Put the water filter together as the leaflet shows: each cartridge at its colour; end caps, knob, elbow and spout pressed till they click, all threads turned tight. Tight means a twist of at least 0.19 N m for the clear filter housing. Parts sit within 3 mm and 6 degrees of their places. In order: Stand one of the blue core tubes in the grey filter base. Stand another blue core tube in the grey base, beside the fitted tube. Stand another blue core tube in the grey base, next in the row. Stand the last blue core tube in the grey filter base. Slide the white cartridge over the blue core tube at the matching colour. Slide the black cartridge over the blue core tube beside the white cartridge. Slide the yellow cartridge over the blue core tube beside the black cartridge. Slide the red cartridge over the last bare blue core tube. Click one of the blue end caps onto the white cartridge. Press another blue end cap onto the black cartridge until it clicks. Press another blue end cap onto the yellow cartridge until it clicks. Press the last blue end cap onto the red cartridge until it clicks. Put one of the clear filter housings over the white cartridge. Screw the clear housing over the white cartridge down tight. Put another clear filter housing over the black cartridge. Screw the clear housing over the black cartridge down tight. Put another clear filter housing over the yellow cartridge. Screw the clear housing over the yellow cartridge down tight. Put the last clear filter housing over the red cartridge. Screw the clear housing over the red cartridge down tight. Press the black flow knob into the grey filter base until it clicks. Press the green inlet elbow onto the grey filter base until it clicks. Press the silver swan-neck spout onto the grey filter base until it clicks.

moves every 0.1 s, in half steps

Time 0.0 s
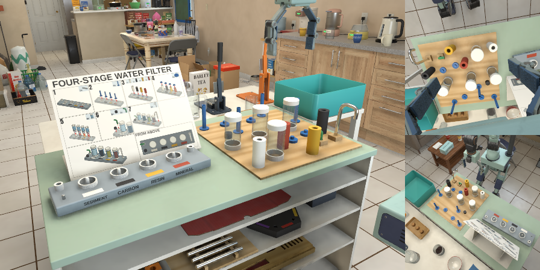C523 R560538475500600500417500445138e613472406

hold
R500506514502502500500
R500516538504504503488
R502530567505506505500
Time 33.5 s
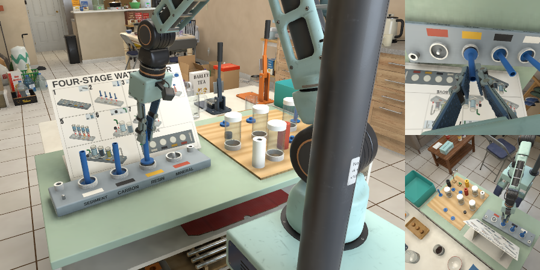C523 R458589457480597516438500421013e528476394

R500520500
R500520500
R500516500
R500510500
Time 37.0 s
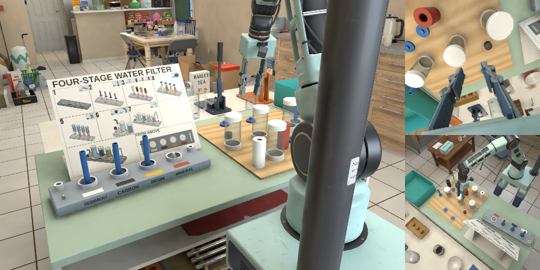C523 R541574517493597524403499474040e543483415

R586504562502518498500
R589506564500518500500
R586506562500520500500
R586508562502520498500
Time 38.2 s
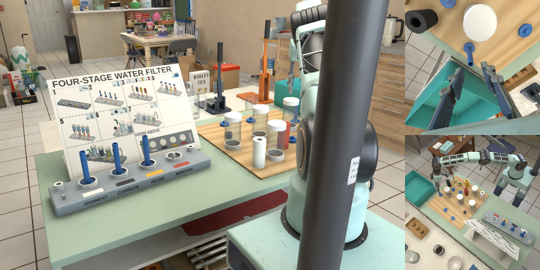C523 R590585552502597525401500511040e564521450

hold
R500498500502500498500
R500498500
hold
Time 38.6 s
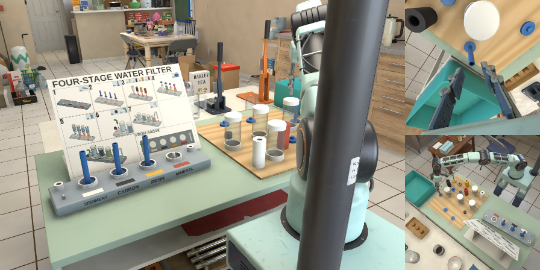C523 R591586552503597526401500511040e563520450

R500504502
R500518500
R498536498
R498542498
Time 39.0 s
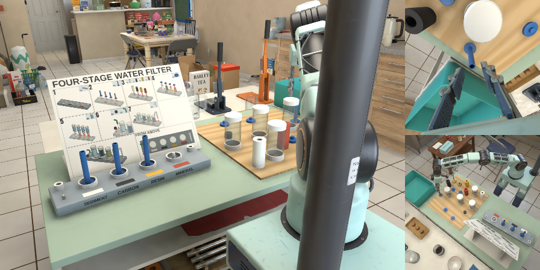C523 R591590552503597526401500511040e563520450

R498542500
R500534500
R500526500
R500512500
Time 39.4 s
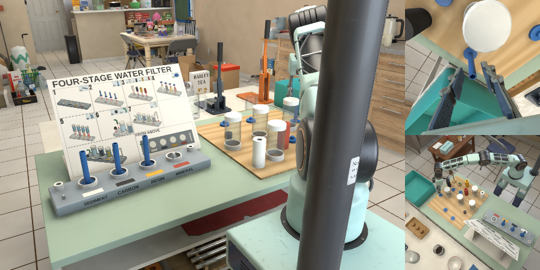C523 R590597552503597526401500511040e562521451

R500504500
hold
R500500500500500500467
hold
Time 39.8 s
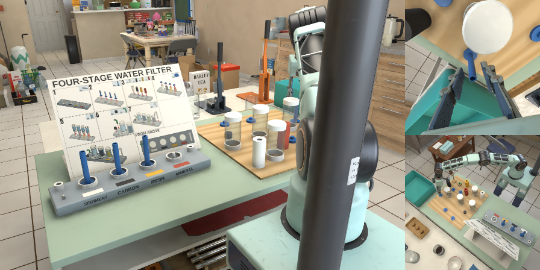C523 R590598552503597526401500511036e562521451

hold
hold
hold
hold
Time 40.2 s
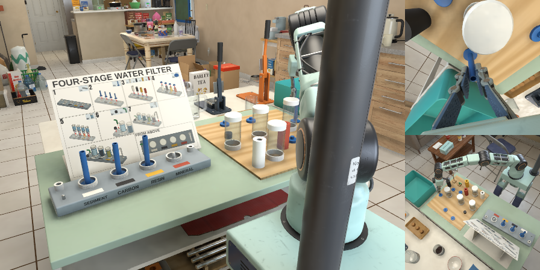C523 R590598552503597526401500511014e562521451

hold
hold
R500474500
R500446500
R495418495500498500500
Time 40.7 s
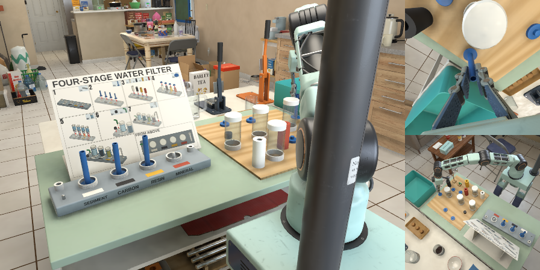C523 R590594552503597526401500511014e562520450

R487404492
R474396488500496500500
R460406482500492500500
R441416477500488500500
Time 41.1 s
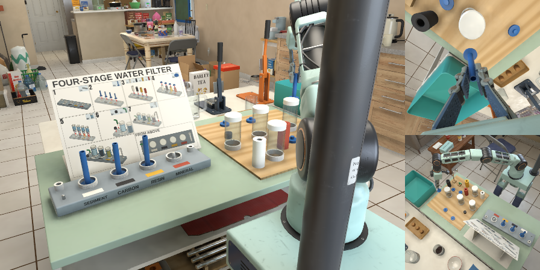C523 R585571550502596527400500508014e561513447

R430430469498486500500
R419444463498486500500
R411458458498484502500
R406470455500482502500
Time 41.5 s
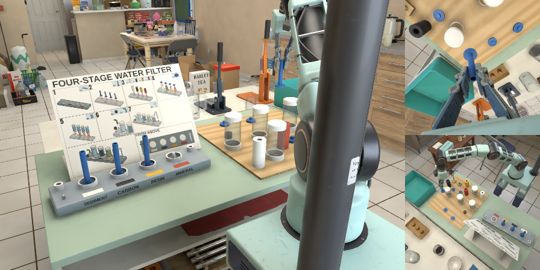C523 R568558542499596526400500497014e552500438

R404480453500482500500
R406490451498482500500e455456449
R405498449498482500500
R407504447498482500500
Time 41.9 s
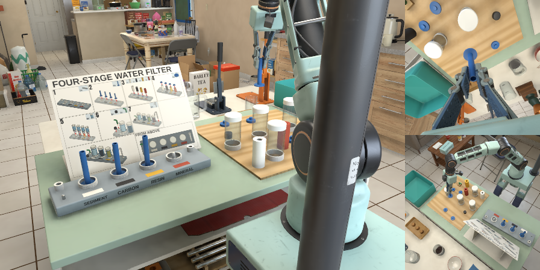C523 R547555531496596526401500483014e543489425

R408508443498482500500
R412512442500482502500
R414516440500482502500
R417520437498482500500
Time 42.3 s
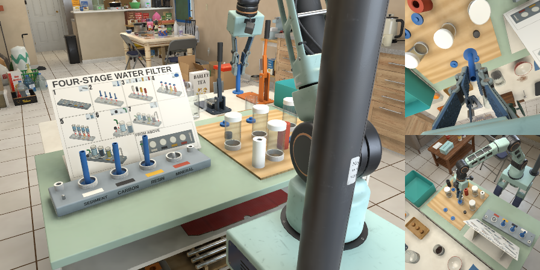C523 R527558518492596526405500469014e538482413

R417522437498482500500
R417526433498482500500
R422528429498482500500
R424530430500482502500
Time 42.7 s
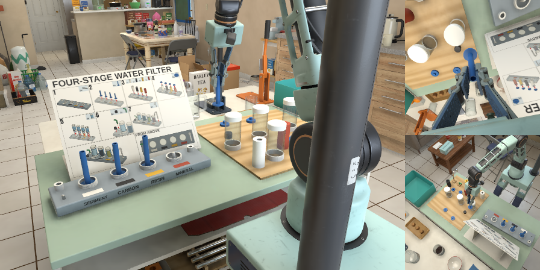C523 R511563505490597524409501458014e536477403

R428532430500482502500
R430532430498482500500
R428534428498484500500
R430538427498484500500
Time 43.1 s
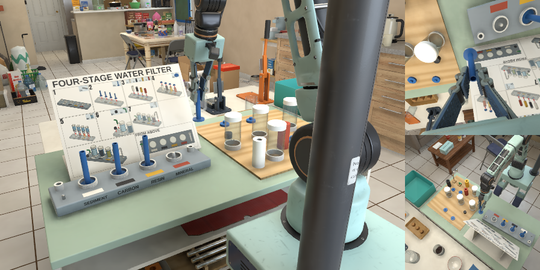C523 R495570490486597522416500446014e536475396

R434540427500482500500
R438542432500484502500
R446538441500486502500
R461532453498490500500
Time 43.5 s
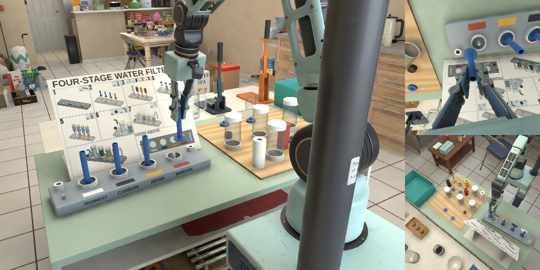C523 R480580473483596520424500435014e534474392

R474526470498494500500
R486514486
hold
hold
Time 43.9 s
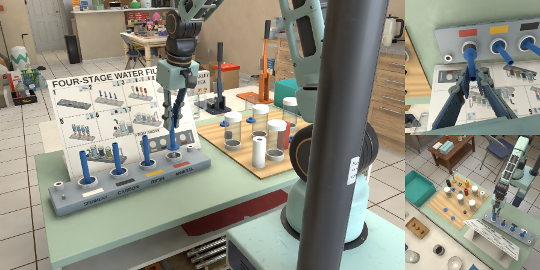C523 R476584469483597519425500433014e533474392

hold
hold
hold
R502512498500498500500
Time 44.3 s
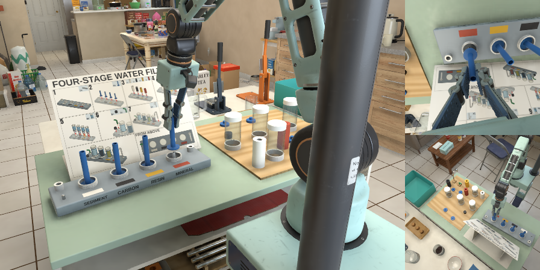C523 R476584469483597519426500433014e533474392

R502524498500498502500
R500526498
R500520500
R500520500
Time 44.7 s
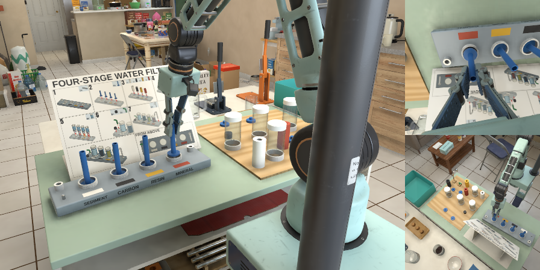C523 R476588468482596519426499433014e532475394

R500520500
R500518500
R500516500
R500510500
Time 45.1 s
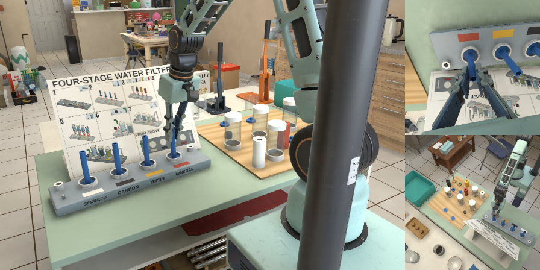C523 R476593468482596519426499433014e531476395

hold
hold
R500502500500500500520
hold
R500502500
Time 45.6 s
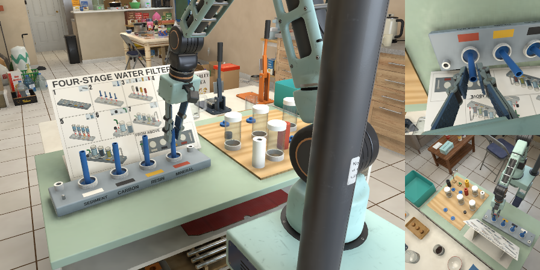C523 R476593468481596519426499433021e531476395

hold
hold
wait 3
R502474500
R510448500498504498500
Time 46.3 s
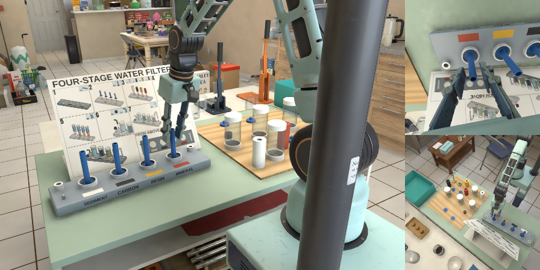C523 R476591468482596519426499433034e532475395

R539436496497516495500
R569442497493526495511
R586460495491532495500
R592478496491536495517
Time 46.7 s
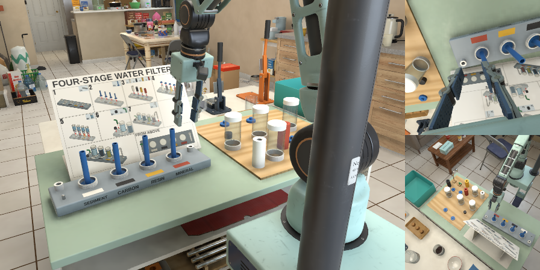C523 R489579468488598518416499447045e538472387

R596492495489538494500
R596500493489536494511
R596506495489536494500
R594510494489536494500
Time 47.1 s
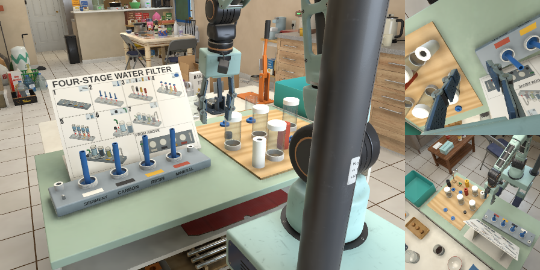C523 R508578466494599513405499469062e543471384

R594516494488536496500
R592522494488536496500
R588528493488534498500
R578532494490530498500
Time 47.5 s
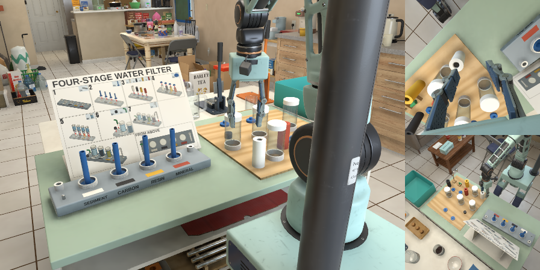C523 R531583465499600504400499500062e545471386

R555534496494520499500
R533532497496512499500
R514518500498506498500
hold
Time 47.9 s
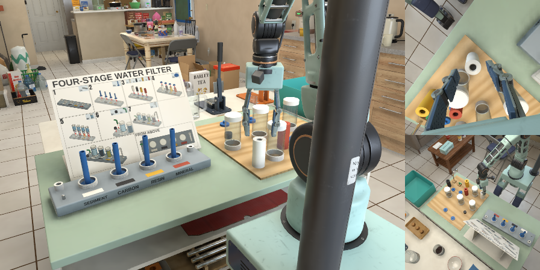C523 R539589464500600500401500511062e545472390

R500500500
R498500500500500500500
R498504500
R498516500
